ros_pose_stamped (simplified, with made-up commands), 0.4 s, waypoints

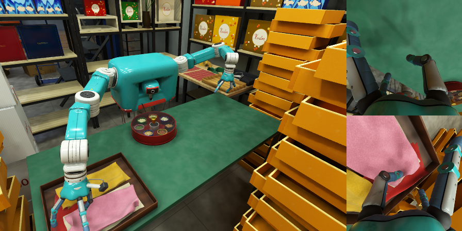R 657 -593 61, 26 -24 -93, 4 -97 26, 60, tips 0 -13 123, 96 0 109, 0 60 124, -96 0 108. L 383 409 157, -1 0 -100, 100 0 -1, 58, tips 0 15 123, 96 0 108, 0 -56 123, -97 0 108. Base. Camera 1097 -560 648, -68 52 -52, 59 81 4
right_pose: {position: {x: 0.6566, y: -0.5931, z: 0.0613}, orientation: {x: 0.983, y: 0.038, z: 0.129, w: 0.126}}
right_gripper: {position: 0.0597}
right_thumb: {thumb_x: 0.0000, thumb_y: -0.0129, thumb_z: 0.1232}
right_index: {index_x: 0.0960, index_y: 0.0000, index_z: 0.1087}
right_middle: {middle_x: 0.0000, middle_y: 0.0602, middle_z: 0.1239}
right_ring: {ring_x: -0.0959, ring_y: 0.0000, ring_z: 0.1080}
left_pose: {position: {x: 0.3831, y: 0.4090, z: 0.1567}, orientation: {x: -0.709, y: -0.705, z: 0.001, w: 0.003}}
left_gripper: {position: 0.0579}
left_thumb: {thumb_x: 0.0000, thumb_y: 0.0151, thumb_z: 0.1229}
left_index: {index_x: 0.0961, index_y: 0.0000, index_z: 0.1079}
left_middle: {middle_x: 0.0000, middle_y: -0.0562, middle_z: 0.1230}
left_ring: {ring_x: -0.0966, ring_y: 0.0000, ring_z: 0.1075}
base: {forward: 0.0000, left: 0.0000, turn_left: 0.000}

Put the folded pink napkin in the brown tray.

right_pose: {position: {x: 0.6489, y: -0.5631, z: 0.0976}, orientation: {x: 0.983, y: 0.037, z: 0.133, w: 0.121}}
right_gripper: {position: 0.0622}
right_thumb: {thumb_x: 0.0000, thumb_y: -0.0130, thumb_z: 0.1232}
right_index: {index_x: 0.1004, index_y: 0.0000, index_z: 0.1043}
right_middle: {middle_x: 0.0000, middle_y: 0.0628, middle_z: 0.1230}
right_ring: {ring_x: -0.0964, ring_y: 0.0000, ring_z: 0.1078}
left_pose: {position: {x: 0.3834, y: 0.4089, z: 0.1565}, orientation: {x: -0.712, y: -0.702, z: 0.002, w: 0.003}}
left_gripper: {position: 0.0578}
left_thumb: {thumb_x: 0.0000, thumb_y: 0.0153, thumb_z: 0.1230}
left_index: {index_x: 0.0967, index_y: 0.0000, index_z: 0.1073}
left_middle: {middle_x: 0.0000, middle_y: -0.0564, middle_z: 0.1230}
left_ring: {ring_x: -0.0972, ring_y: 0.0000, ring_z: 0.1072}
